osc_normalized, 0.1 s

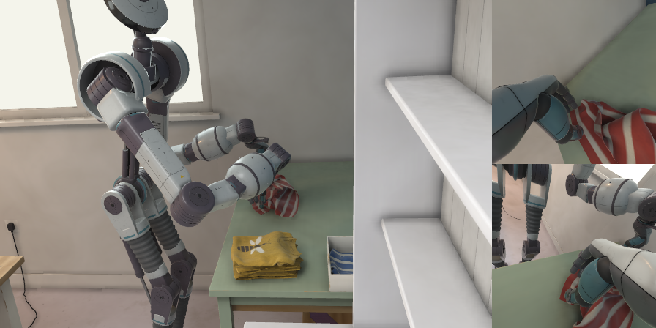R 415 105 821, -2 -1 -100, -73 68 1, 39, tips 21 28 154, 30 88 155, 6 88 154. L 345 486 821, -2 1 -100, -15 -99 -1, 42, tips 22 -27 153, 30 -89 155, 6 -89 154. Base. Camera 907 -1690 1685, -26 90 -35, 96 26 -7

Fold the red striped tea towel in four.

[-0.002, -0.001, -0.022, 0.000, 0.000, 0.000, 0.33, 0.000, 0.000, 0.000, 0.000, 0.000, 0.000, 0.000, 0.000, 0.000, 0.000, -0.001, -0.019, 0.000, 0.000, 0.000, 0.28, 0.000, 0.000, 0.000, 0.000, 0.000, 0.000, 0.000, 0.000, 0.000, 0.000, 0.000, 0.000]
